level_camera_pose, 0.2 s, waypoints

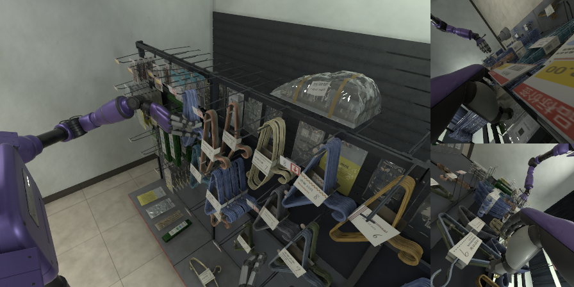R 233 940 453, 72 -2 69, -68 -15 71, 115, tips 26 11 218, 37 152 220, 7 152 219, -21 154 213, -48 157 191. L -137 691 1213, 94 12 31, -26 -29 92, 60, tips 29 -40 219, 42 -182 219, 9 -71 112, -30 -138 217, -53 -180 181. Camera 2247, 0 57 82, 100 0 0
R558735363572498569432485571115t500500500i500500500m500500500r500500500l500500500 L466673553594512531474471592060t500500500i500500500m500500500r500500500l500500500

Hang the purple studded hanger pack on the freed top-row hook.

R558735363572497569432485571115t500499500i500501500r500501500 L466673553594513531474471592060t497513500i501492497m500500499r499487500l504499499
